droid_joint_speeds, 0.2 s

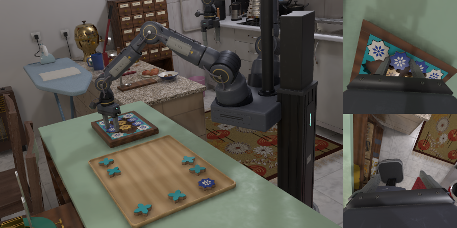R joints -4 9 11 102 -22 76 21, 397 -202 317, 0 0 -100, 0 -100 0, 110. L joints 11 56 -36 68 16 52 50, 529 468 44, 0 0 -100, 100 -1 0, 56. Torso joints 531. Base. Camera -731 1443 694, 62 -69 -36, -77 -63 -11

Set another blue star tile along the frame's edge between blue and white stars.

[0.00, 0.00, 0.00, 0.00, 0.00, 0.00, 0.00, 0.00, -0.02, 0.02, -0.01, 0.04, 0.00, -0.08, 0.02, 0.36, 0.000, 0.000, 0.000, 0.00]
